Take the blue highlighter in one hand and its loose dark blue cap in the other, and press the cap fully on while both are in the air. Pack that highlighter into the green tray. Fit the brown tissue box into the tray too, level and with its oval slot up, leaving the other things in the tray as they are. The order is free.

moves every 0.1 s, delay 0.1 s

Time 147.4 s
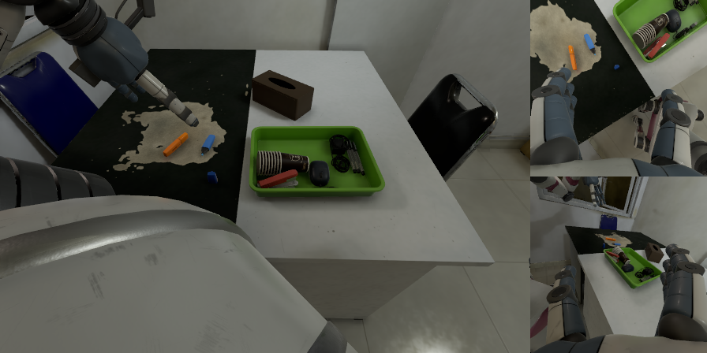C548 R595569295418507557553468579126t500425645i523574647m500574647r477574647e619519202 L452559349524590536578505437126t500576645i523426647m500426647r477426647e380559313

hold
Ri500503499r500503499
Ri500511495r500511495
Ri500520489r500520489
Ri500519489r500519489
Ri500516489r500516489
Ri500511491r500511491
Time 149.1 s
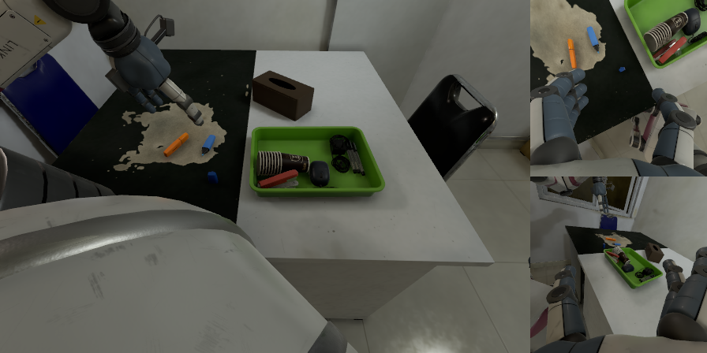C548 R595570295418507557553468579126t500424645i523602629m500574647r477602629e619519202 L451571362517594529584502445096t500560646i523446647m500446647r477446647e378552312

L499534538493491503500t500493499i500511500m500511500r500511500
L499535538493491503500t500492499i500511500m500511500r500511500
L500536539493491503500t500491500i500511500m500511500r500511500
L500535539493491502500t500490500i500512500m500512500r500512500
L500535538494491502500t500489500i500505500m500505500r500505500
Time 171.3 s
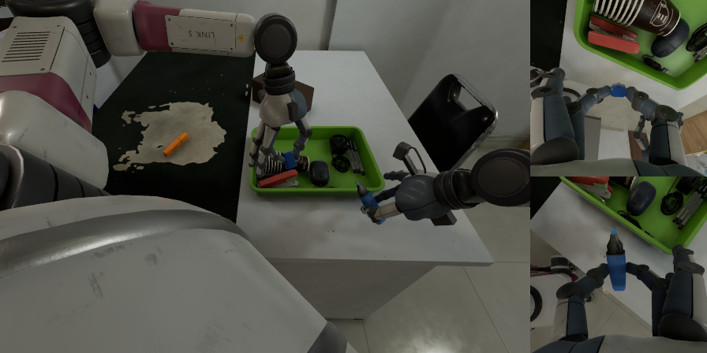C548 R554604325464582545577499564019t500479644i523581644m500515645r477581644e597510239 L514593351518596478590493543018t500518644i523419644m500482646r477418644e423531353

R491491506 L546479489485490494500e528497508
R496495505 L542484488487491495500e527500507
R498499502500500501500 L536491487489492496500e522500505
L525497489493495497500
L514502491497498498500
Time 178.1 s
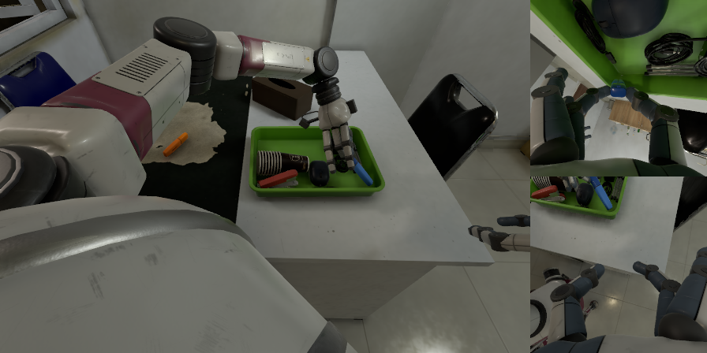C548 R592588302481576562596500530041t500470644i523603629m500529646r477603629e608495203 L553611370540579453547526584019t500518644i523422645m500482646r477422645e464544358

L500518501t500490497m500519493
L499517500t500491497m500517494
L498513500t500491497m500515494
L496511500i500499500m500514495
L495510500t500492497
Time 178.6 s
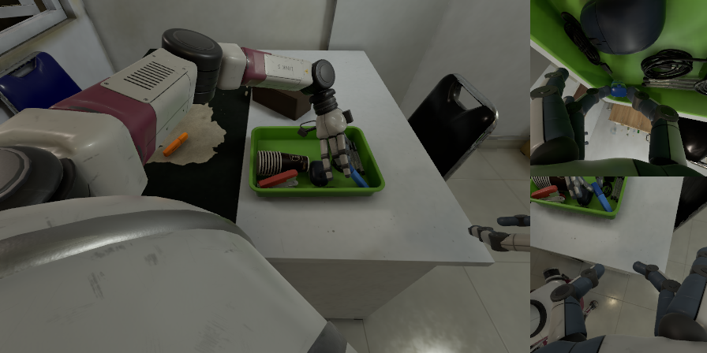C548 R592588302481576562596500530041t500470644i523603629m500529646r477603629e608495203 L553619370540578452547527584020t500520645i523423645m500482646r477423645e465548358

L495509500m500513495
L495509500500500501500t500493498
L496508500m500512496
L497506500
hold
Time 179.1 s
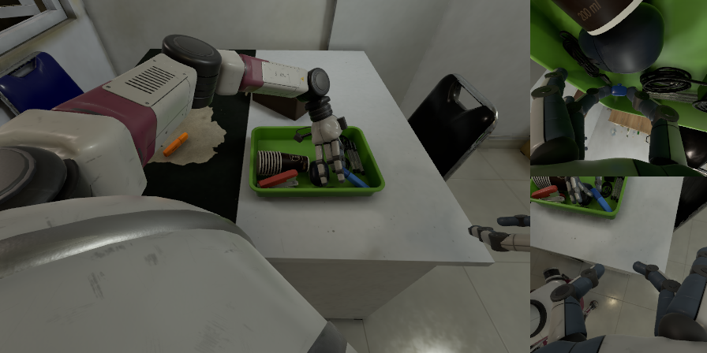C548 R592588302481576562596500530041t500470644i523603629m500529646r477603629e608495203 L550624370540578452547527584020t500520645i523422645m500482646r477423645e464551358

hold
Lm500511496
hold
Lt500494498m500509497
Lt500498499m500504499
Lt500501500m500499500
Lt500502500m500498500
Lt500503500m500497500
L500500500t500504500m500496500
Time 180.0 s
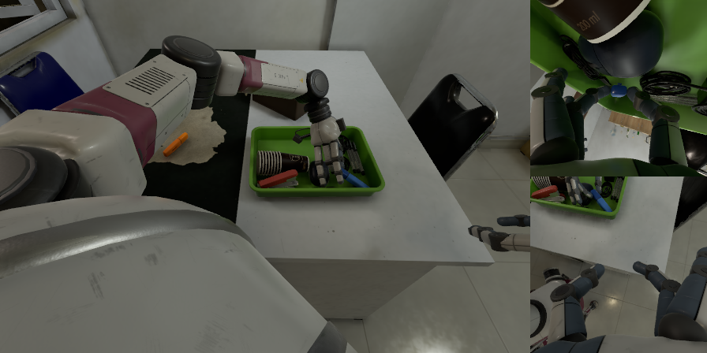C548 R592588302481576562596500530041t500470644i523603629m500529646r477603629e608495203 L550625370540578452547527584024t500522645i523422645m500480646r477423645e464551358

Lt500504500i500497499m500497500r500497499
Li500486493r500487493
Li500483490m500499500r500483491
L500497500i500485490m500499500r500482488
L500492500r500488491
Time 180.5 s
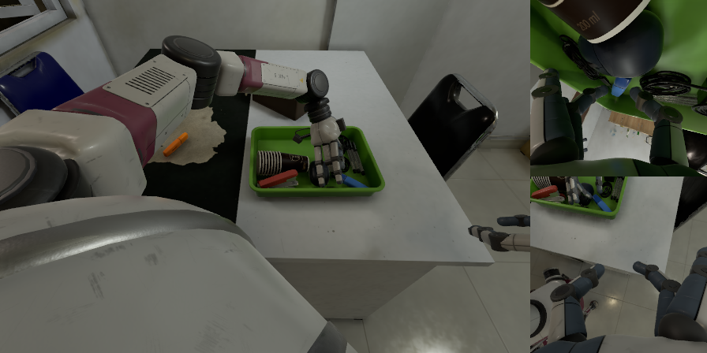C548 R592588302481576562596500530041t500470644i523603629m500529646r477603629e608495203 L550625370540579452547527584032t500526645i523410639m500477646r477412640e464551358

L500481500i500495496r500496496
L499472500i500496497r500494495
L498465503i500496496
L496464506502501502500i500496496r500493494
L492471513506503505500r500497497
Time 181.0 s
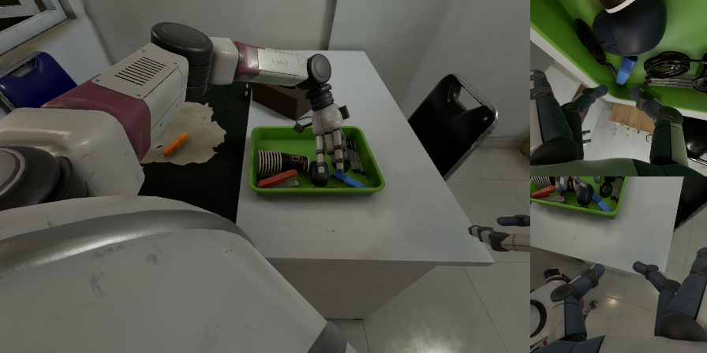C548 R592588302481576562596500530041t500470644i523603629m500529646r477603629e608495203 L550613371540579453547527584033t500526645i523401632m500476646r477401632e461545359

L488481520510504508500
L485488526512505510500
L482492529513505511500r500499499
L482493529514505512500
L482493529515505512500
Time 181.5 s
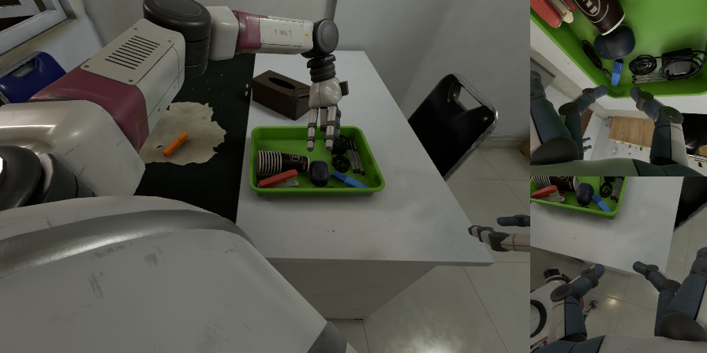C548 R592588302481576562596500530041t500470644i523603629m500529646r477603629e608495203 L542603382525590465550519585033t500526645i523398629m500476646r477398629e463536358

L482493529515505512500
L482494529515506511500
L482494529514506511500
L482494529514505512500
L482494529515505512500
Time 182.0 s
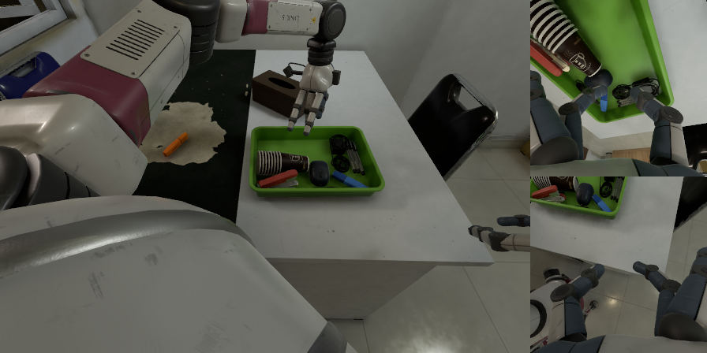C548 R592588302481576562596500530041t500470644i523603629m500529646r477603629e608495203 L532600398503599489556507583033t500526645i523398629m500476646r477398629e468529357

L482494529515505511500
L482494529515505511500
L482494529515505512500
L482495529514505512500
L482495529514505511500
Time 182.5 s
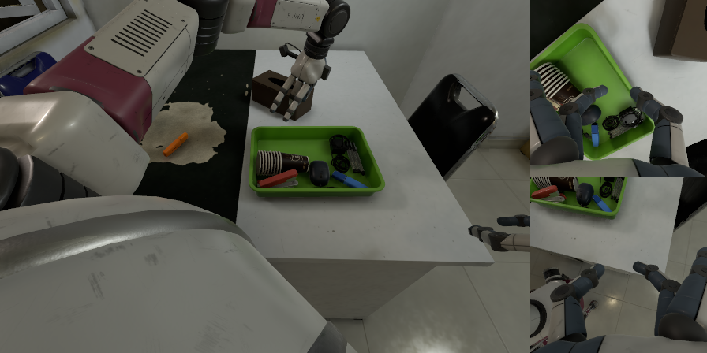C548 R592588302481576562596500530041t500470644i523603629m500529646r477603629e608495203 L522597414483597516562498578033t500526645i523398629m500476646r477398629e471525356

L482495529515506511500
L482495529515506511500
L483495527514505511500
L483495526513504510500
L487497520510503508500
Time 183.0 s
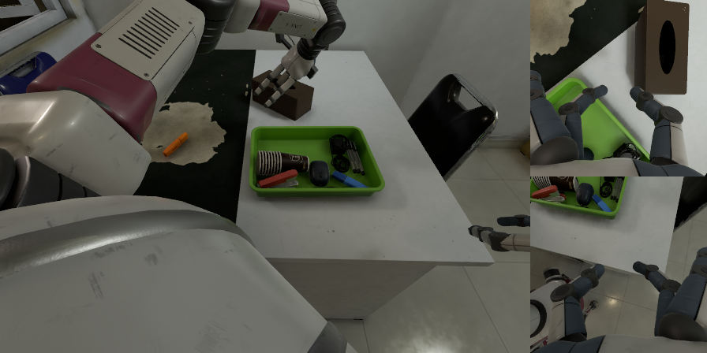C548 R592588302481576562596500530041t500470644i523603629m500529646r477603629e608495203 L512594430467584542571493570033t500526645i523398629m500476646r477398629e473525356

L492498513507503505500
L496499506504502503500
hold
L500500500
hold
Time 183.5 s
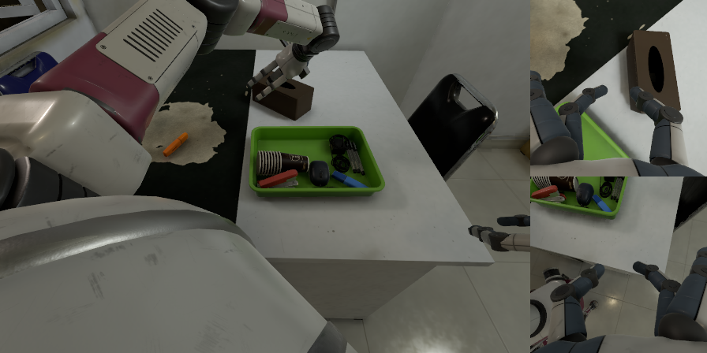C548 R592588302481576562596500530041t500470644i523603629m500529646r477603629e608495203 L508592437462576553574491566033t500526645i523398629m500476646r477398629e473525356

Lm500499500
Lt500510502m500489502
Lt500535502m500464502
Lt500559491m500440492
Lt500561482m500443486
Lt500546478i500500499m500462484
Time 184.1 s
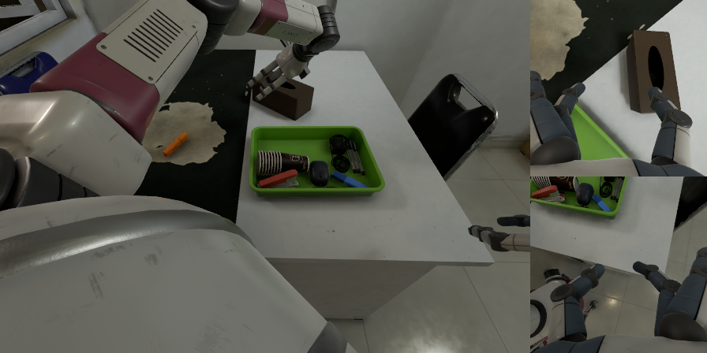C548 R592588302481576562596500530041t500470644i523603629m500529646r477603629e608495203 L508592437462576553574491566118t500566646i523398629m500430646r477398629e473525356

Lt500527483m500477485
hold
Lt500506495
Lt500505495m500497498
R500499500 L500499500t500504496
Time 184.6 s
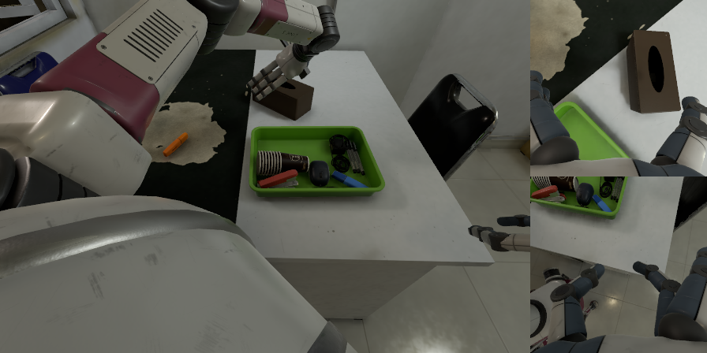C548 R592588302481576562596500530041t500470644i523603629m500529646r477603629e608495203 L508592437462576553574491566126t500599628i523399630m500400630r477398629e473525356

R500498500e501501498 L500498500e496502502
R500498500e501501497 L500498500e494502505
R500499500e501502497 Le492502507
Re501502497 L500499501e491503508
Re501503496 Le490504508
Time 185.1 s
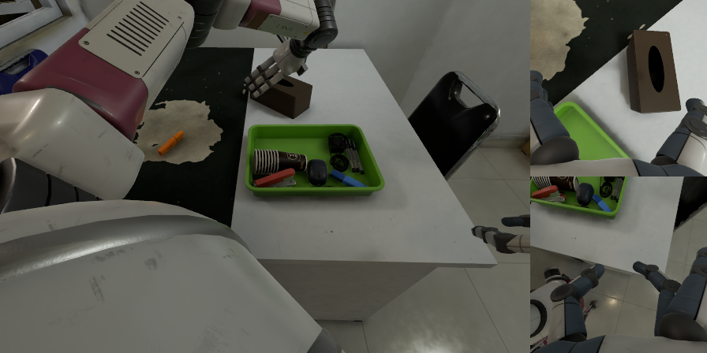C548 R589584299481576562596500529041t500470644i523603629m500529646r477603629e606492199 L505588434462576552575492566126t500602625i523400630m500398629r477398629e468521354

Re501504495 Le490505508
Re502506495 Le491507509
R501501500e502507495 L500500501e492508508
R500501500e502507496 L500500500e493508507
Re502506497 L500500500e496507505
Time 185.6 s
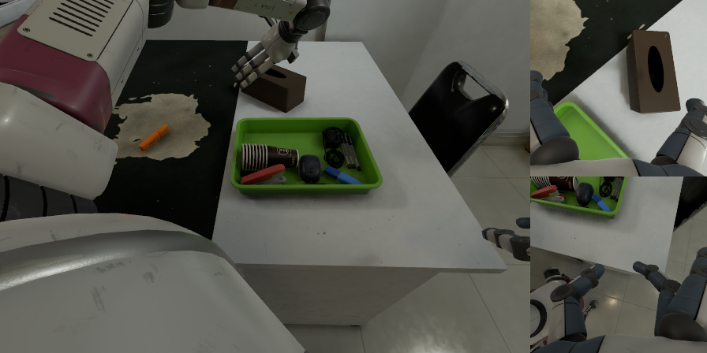C548 R582573292481576562596500529041t500470644i523603629m500529646r477603629e599483190 L497577427462576553575492566126t500602625i523400630m500398629r477398629e456514352

R500501500 L499502500e497505503
hold
L500501500
hold
hold
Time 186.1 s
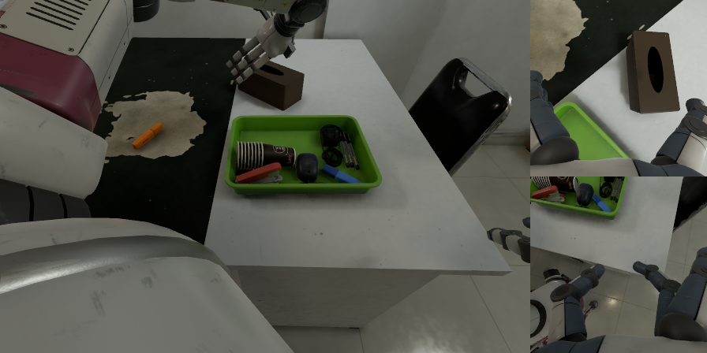C548 R580570290481576562596500530041t500470644i523603629m500529646r477603629e597482187 L495574425462576553574491566126t500602625i523400630m500398629r477398629e452513351

R500501501
hold
Re505506497
Re512514493
R500501500e517521491
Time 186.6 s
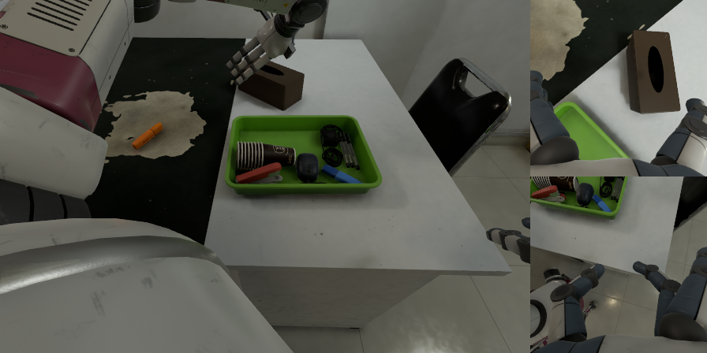C548 R580570290481576562596500530041t500470644i523603629m500529646r477603629e598482187 L495574425462576553574491566126t500602625i523400630m500398629r477398629e453512351

Re518524491
Re520529490
Re521533489
Re520537491 Le500502501
Re519539492
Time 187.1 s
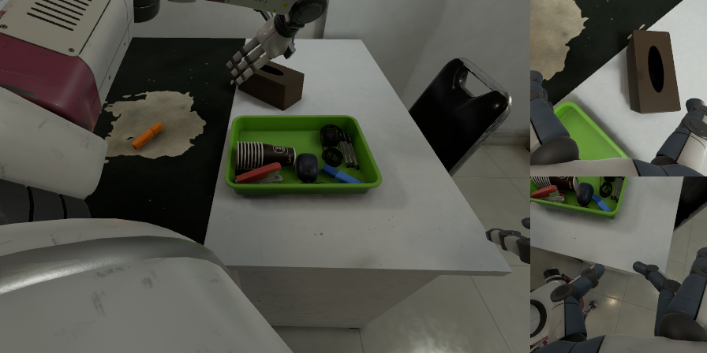C548 R579570290481576562596500529041t500470644i523603629m500529646r477603629e607496182 L495574425462576552574492566126t500602625i523400630m500398629r477398629e452512351

Re517540493
Re515541495
Re509528498
hold
hold
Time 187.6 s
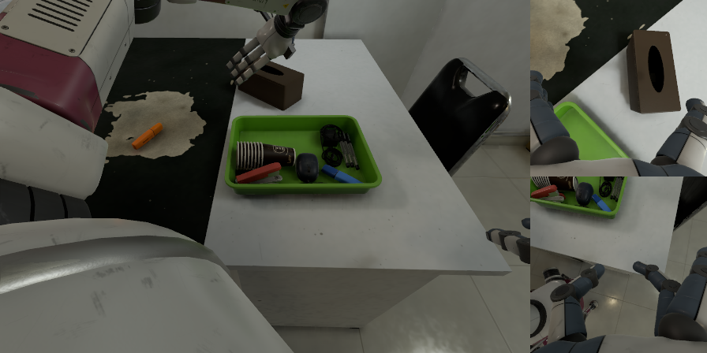C548 R580570290481576562596500529041t500470644i523603629m500529646r477603629e615515179 L495574425462576553574492566126t500602625i523400630m500398629r477398629e452513351

hold
hold
R500499500 L500499500
R500498500e501502500
R500498500e503506500 L500498499e497502502
R500499500e505510501 L500499500e495506504
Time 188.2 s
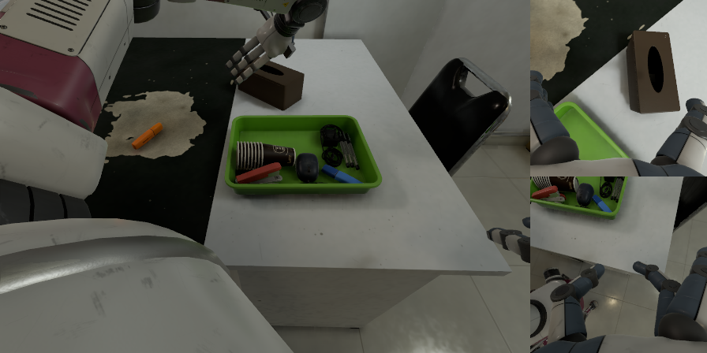C548 R579569290481576562596500530041t500470644i523603629m500529646r477603629e616515179 L495573425462576553574491566126t500602625i523400630m500398629r477398629e452513351

R500499500e507512501 Le493509505
Re508514501 Le493511506
Re508515502 Le493513506
R500499500e508515502 L500498500e494514506
Re507515503 L500499500e495514505
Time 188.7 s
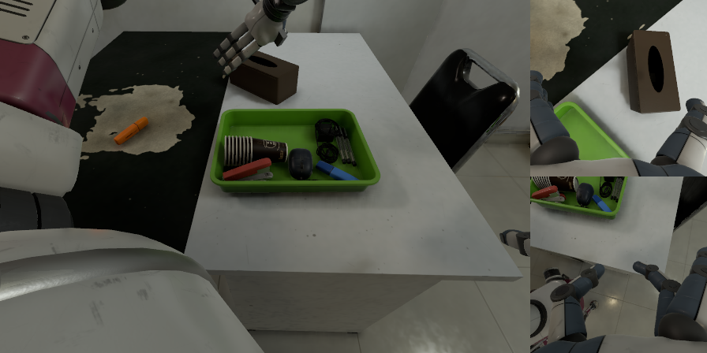C548 R573559283481576562596500529041t500470644i523603629m500529646r477603629e613512173 L489563418462576552575492566126t500602625i523400630m500398629r477398629e442508348

R500500500e506514503 L500501500e497513505
R500500501e505511503 Le498510504
R500502500e504508503 L500501500e499508503
Re502505502
L500501500
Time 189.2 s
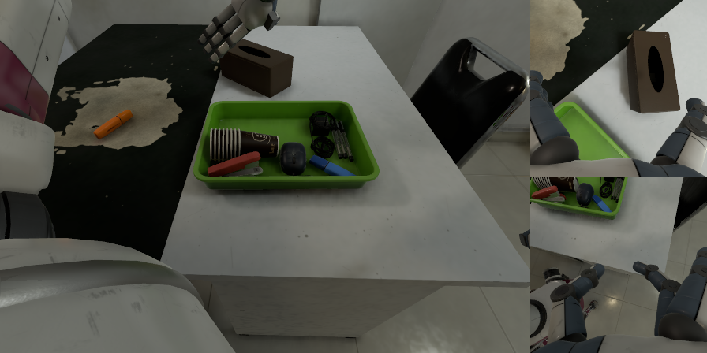C548 R567550278481576562596500529041t500470644i523603629m500529646r477603629e610509169 L483554413462576553574491566126t500602625i523400630m500398629r477398629e435505345

hold
hold
hold
L501502502t500499501i500501501m500501501r500501500
L505501508t500491508i500510506m500511506r500511505e508506504
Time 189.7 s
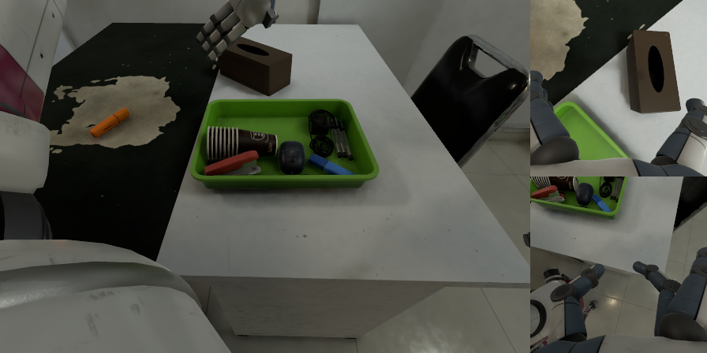C548 R567549278481576562596500530041t500470644i523603629m500529646r477603629e610509169 L483554413462576552574492566126t500602625i523400630m500398629r477398629e434504345

Re500500500 L511504517t500488510i500513508m500513508r500513507e517511506
L519508531500499500500t500489510i500512508m500512508r500512507
L524510541501499500500t500489509i500511507m500512508r500512509
L526511543t500489508i500506504m500506504
L523514540t500493505i500505504m500506504r500505504
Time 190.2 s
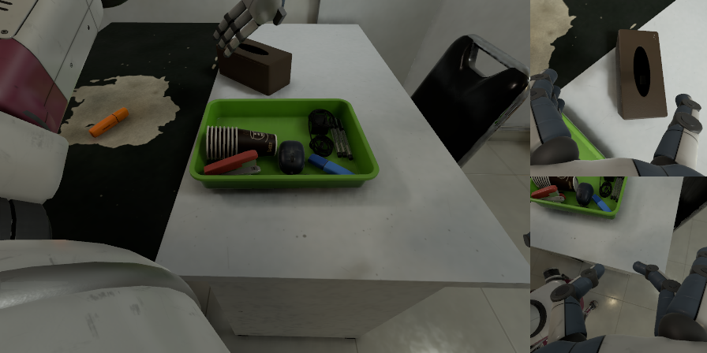C548 R567549278481576562596500530041t500470644i523603629m500529646r477603629e610508169 L490556425461576552573492567126t500591635i523414639m500413638r477413638e448508347

L515523530t500497502i500501501m500502501r500502501
L507532519t500491504i500506502m500506503r500506502
L500534510t500497501i500503501m500501500r500503501
L498531505t500493503i500505502m500503501r500504502
L498523502t500489505i500506503m500505502r500506503
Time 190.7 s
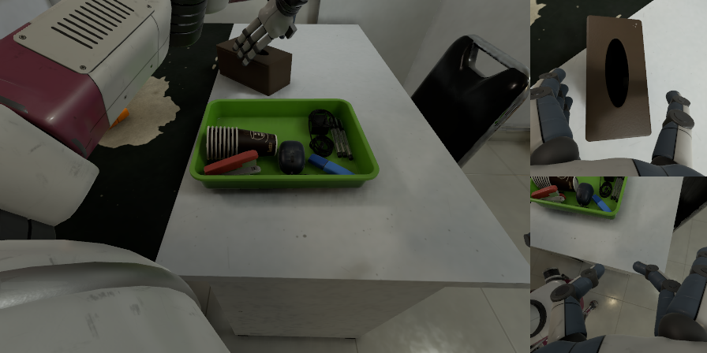C548 R567549278481576562596500529041t500470644i523603629m500529646r477603629e610509169 L496569438461576552574491567126t500580642i523421643m500420642r477421643e467520347

L499514501t500486506i500507503m500507503r500508503
L500506500m500505502r500505502
Lt500510496i500494498m500496499r500493497
hold
hold
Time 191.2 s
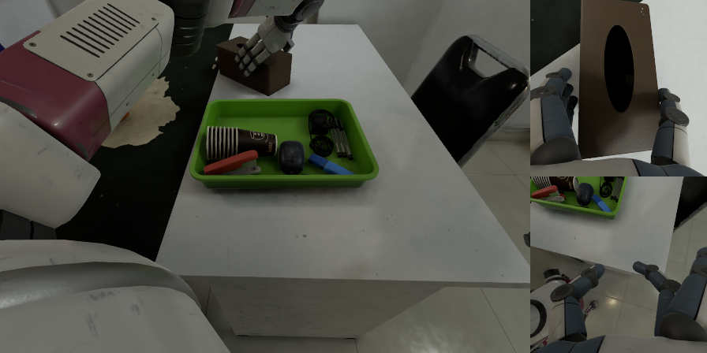C548 R567549278481576562596500530041t500470644i523603629m500529646r477603629e610509169 L496576439461576553574491567126t500571646i523426645m500424644r477426646e466523348

Lt500505497
hold
hold
Lt500494503i500505502m500503502r500503502
Lt500487504i500513504m500511504r500512504
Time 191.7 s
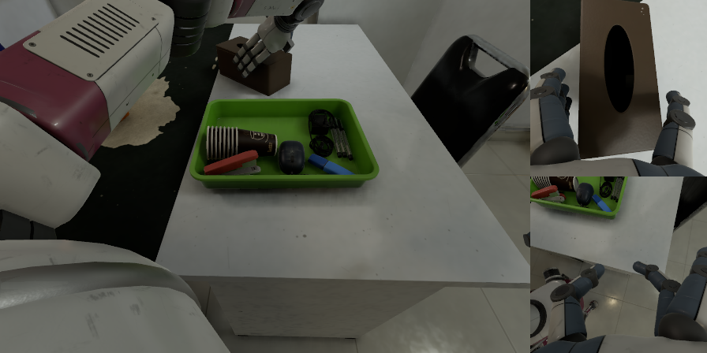C548 R567549278481576562596500530041t500470644i523603629m500529646r477603629e610509169 L496576439461576553574491567126t500582641i523420643m500420643r477420643e466523348

Lt500489503i500512503m500512503r500512503
Li500510502m500510502r500510502
Lt500499500i500512500m500512500r500512500
Li500511500m500512500r500512500
Lt500494500i500511500m500511500r500512500
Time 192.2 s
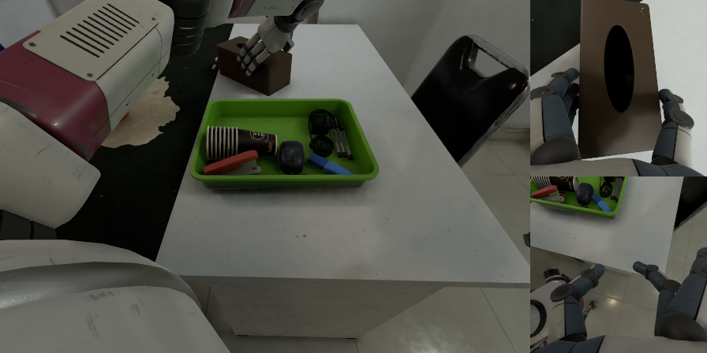C548 R567549278481576562596500530041t500470644i523603629m500529646r477603629e610509169 L496576439461576553574491567115t500571645i523439647m500438647r477438647e466523348

Lt500489500i500498500m500505500r500505500
Lt500494501i500501500m500501500r500501500
Lt500489504i500508501m500507501r500507501
Lt500480505i500513501m500514501r500514501
Lt500474504i500514501m500516501r500516501
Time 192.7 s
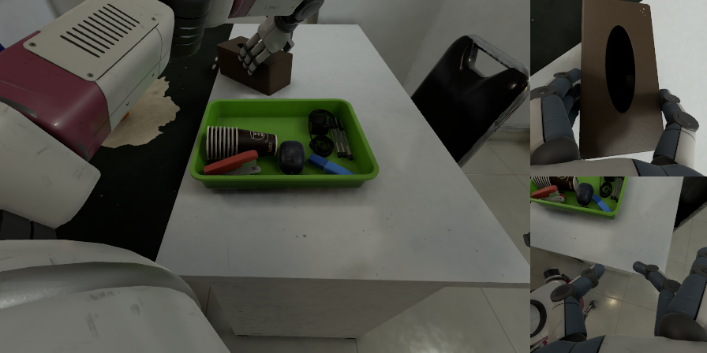C548 R567549278481576562596500530041t500470644i523603629m500529646r477603629e610509169 L496576439461576553574491567108t500568645i523441647m500442646r477442646e466523348

Lt500473504i500517501m500519501r500519501
L501497500t500472503
L501492500
L500482499
L500472496
L501465492501499500500
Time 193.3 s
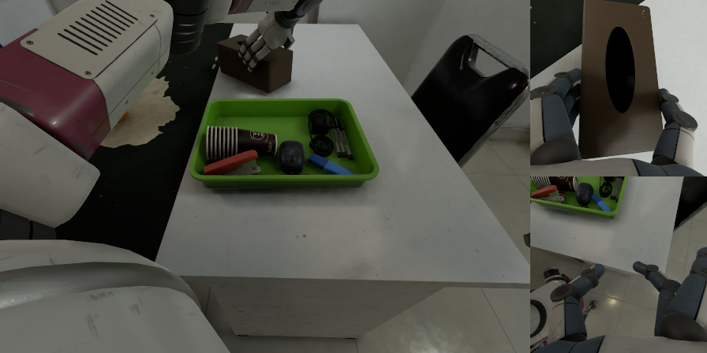C548 R567549278481576562596500530041t500470644i523603629m500529646r477603629e610508168 L496572438462576552574491567106t500566645i523442647m500442647r477443646e466521348

L502464487501498500500
L503471479500494500500
L505481470500490500500
L507490463500486501500
L508495459499484501500
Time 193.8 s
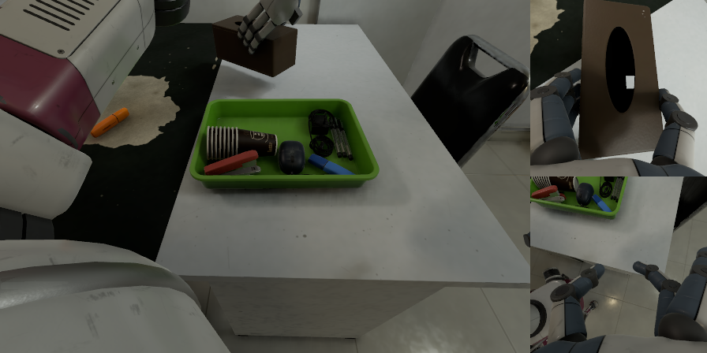C548 R567549278481576562596500530041t500470644i523603629m500529646r477603629e610509169 L497557429458576550568490573106t500566645i523442647m500442647r477443646e463512346

L508497457499484500500
L508497456500483500500
L508497456500483500500
L508498456499483501500
L508498456499483501500e508493494
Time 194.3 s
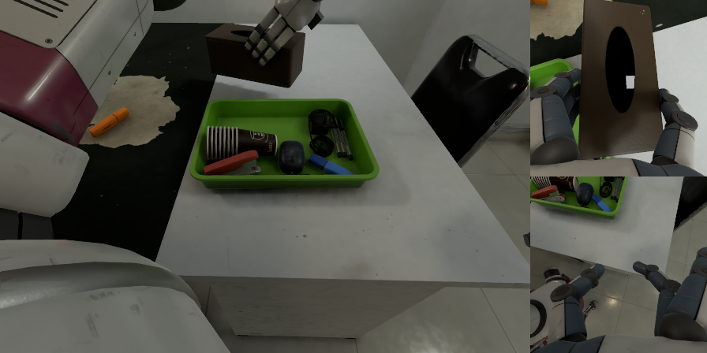C548 R567549278481576562596500530041t500470644i523603629m500529646r477603629e610509169 L501555407445576536544490589106t500566645i523442647m500442647r477443646e465507344

L508498457499483500500e510486491
L508497458499484500500e511484490
L507498460499485501500e510487491
L505499469499488501500e507489492
L503499479499492500500e507489493
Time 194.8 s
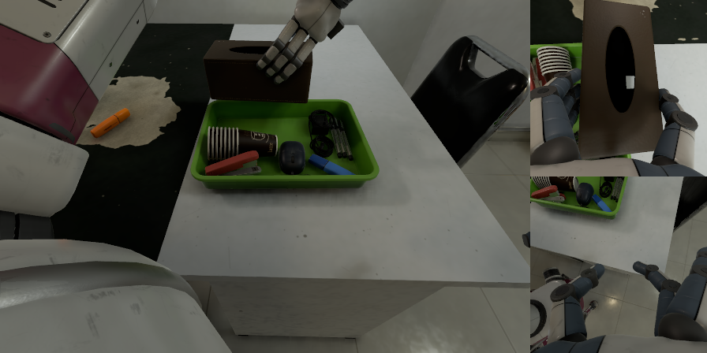C548 R567550278481576562596500530041t500470644i523603629m500529646r477603629e610509169 L505554385437576518517491598106t500566645i523442647m500442647r477443646e469501341

L502499490500495500500
L501499496500498500500
hold
L500499500
L501500500
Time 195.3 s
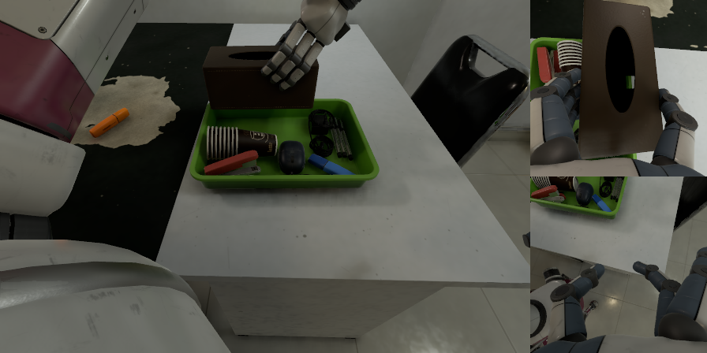C548 R567549278481576562596500530041t500470644i523603629m500529646r477603629e610509169 L505554379436576513510491599106t500566645i523442647m500443647r477443646e471498339

L500504496499500501500
L499507492499499501500
L500511489
L500515489500499502500
L500517492
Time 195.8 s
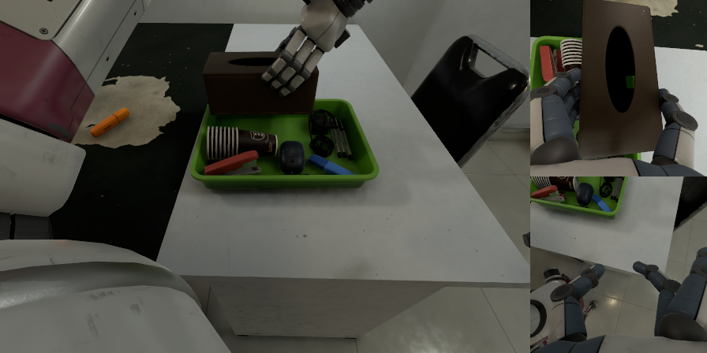C548 R567549278481576562596500530041t500470644i523603629m500529646r477603629e610509169 L505557376436576512509492599106t500566645i523442647m500443647r477443646e470499339

L500517496
L500517498499500500500
L500519499
L501520500
L500519500
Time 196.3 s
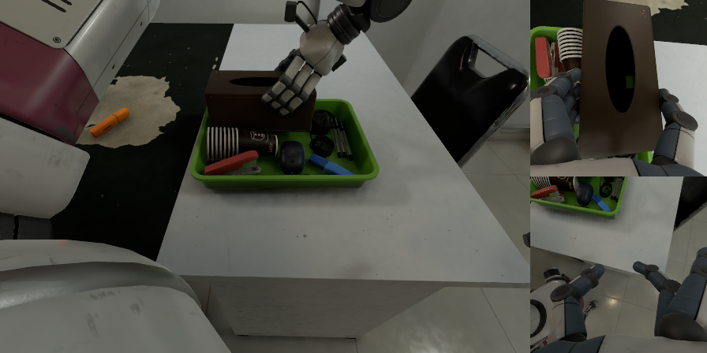C548 R567549278481576562596500530041t500470644i523603629m500529646r477603629e610509169 L505566373434575511508493599106t500566645i523442647m500443647r477443646e471502341

L500516500
L500513500
L500508500t500474503r500520501
L500505500
hold
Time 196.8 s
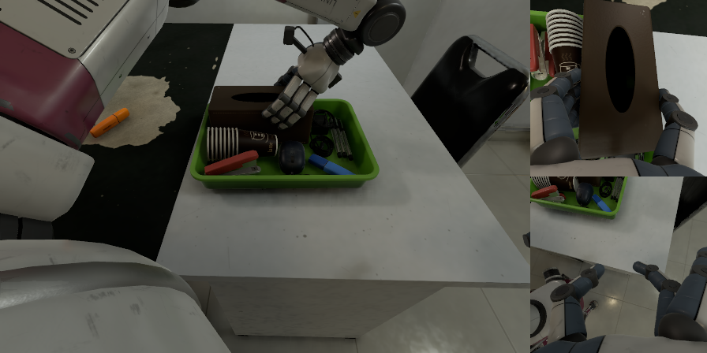C548 R567549278481576562596500530041t500470644i523603629m500529646r477603629e610509169 L505574374434575511508493599106t500567645i523442647m500443647r477443646e472506342

hold
hold
L500501500500500500500t500485503i500509501m500511501r500511501
Lt500499500i500501500m500501500r500501500
Lt500501500i500499500m500499500r500499500
Lt500502500i500497500m500497500r500497500
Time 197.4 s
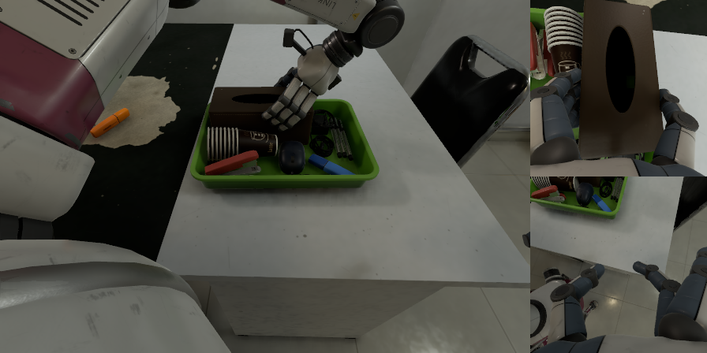C548 R567549278481576562596500530041t500470644i523603629m500529646r477603629e610509169 L505575374435575511508492599108t500568645i523442647m500442647r477442646e472506342

L500500500t500503500i500497500m500497500r500497500
Lt500505500i500492500m500492500r500492500
Lt500507500i500489500m500488500r500491501
Lt500504500m500491500r500492500
Lt500500501r500495500
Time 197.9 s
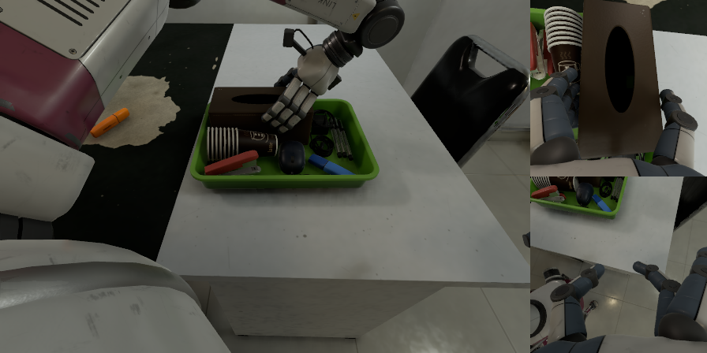C548 R567549278481576562596500530041t500470644i523603629m500529646r477603629e610509169 L505575374435575511508493599125t500574644i523432647m500432647r477433647e472506342

hold
L501498500
L501493500t500499500
L501485500
L502476499500501500500
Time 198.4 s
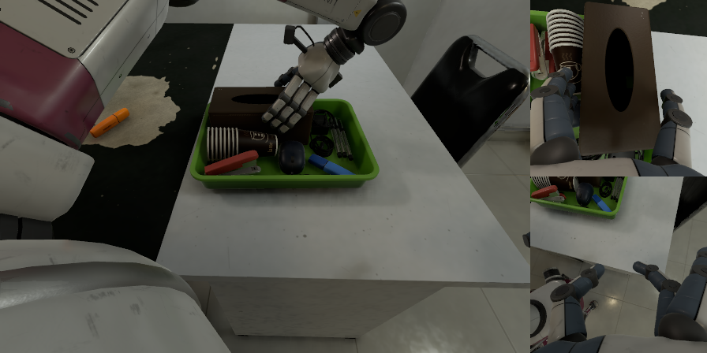C548 R567549278481576562596500530041t500470644i523603629m500529646r477603629e610509169 L505573374435575511508493599126t500574645i523428647m500428646r477428646e472506342

L503467499499504499500
L505461499498508498500
L505458499498512498500
L506458498497515498500
L505463498497515498500
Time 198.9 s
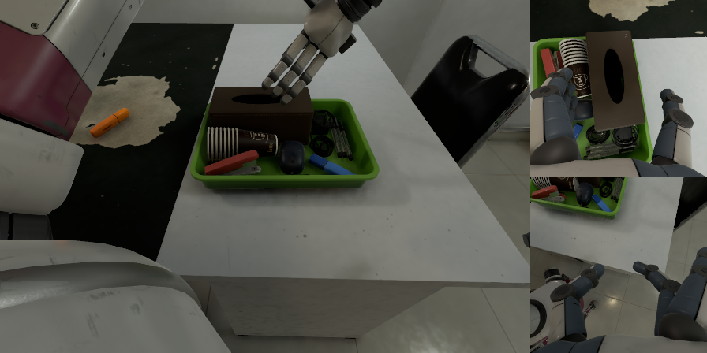C548 R567549278481576562596500530041t500470644i523603629m500529646r477603629e610509169 L508554373439577518522495597126t500574645i523428647m500428646r477428646e469497339

L503473499498511499500
L502484499499506499500
hold
hold
L500500500
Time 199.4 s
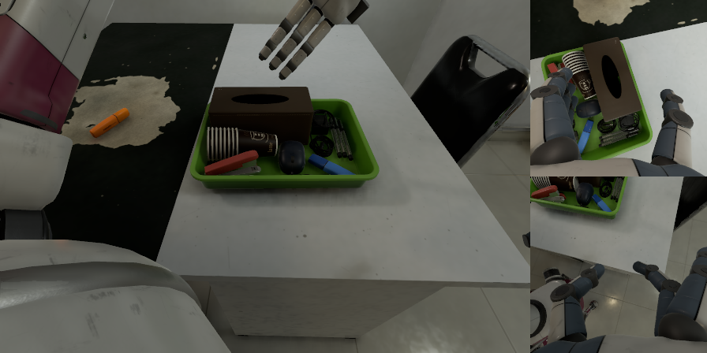C548 R567549278481576562596500530041t500470644i523603629m500529646r477603629e610509169 L509544373444579524535497594126t500574645i523428647m500428646r477428646e466491336

hold
hold
hold
hold
hold
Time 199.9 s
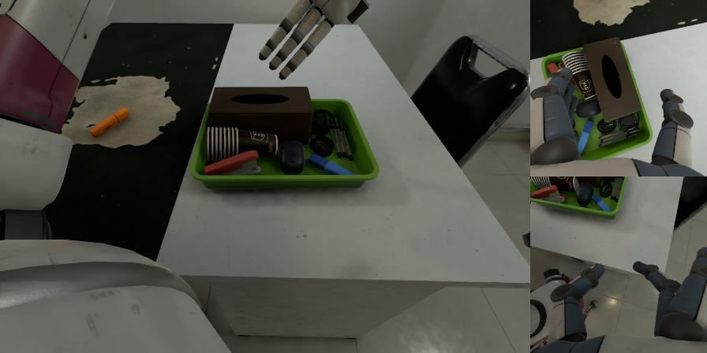C548 R567549278481576562596500530041t500470644i523603629m500529646r477603629e610509169 L509544373443579524535497594126t500574645i523428647m500428646r477428646e466491336

hold
hold
hold
hold
hold
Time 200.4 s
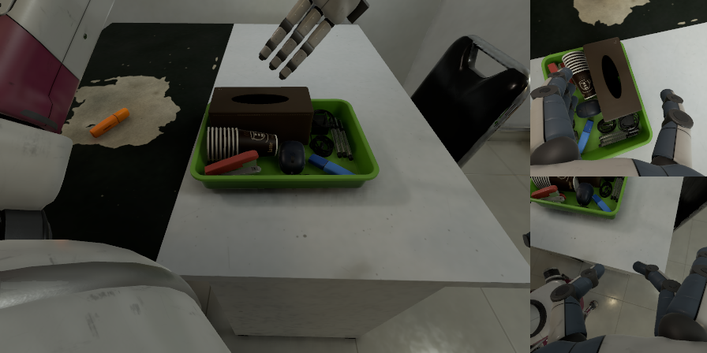C548 R567549278481576562596500530041t500470644i523603629m500529646r477603629e610509169 L509544373443579524535497594126t500574645i523428647m500428646r477428646e466491336

done
